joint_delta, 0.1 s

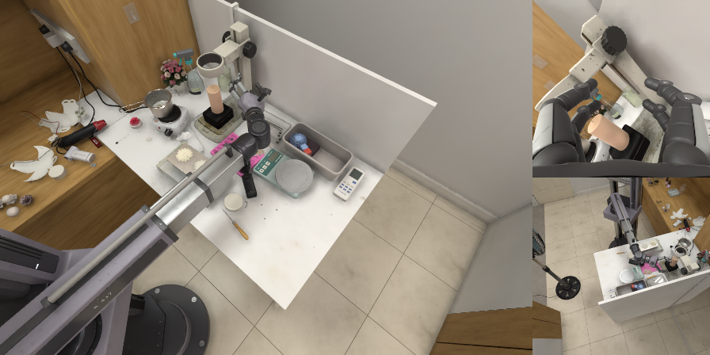R joints -44 119 121 87 -53 42, 531 748 224, -13 99 -4, 76 7 -65, 66, tips 19 -41 147, 18 41 146, -18 41 146, -18 -41 147. Torso joints 654. Camera 541 -26 886, 4 50 -87, 100 -8 0

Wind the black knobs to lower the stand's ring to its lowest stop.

R522538537573363502501t500499500i500500500m500500500r500500500
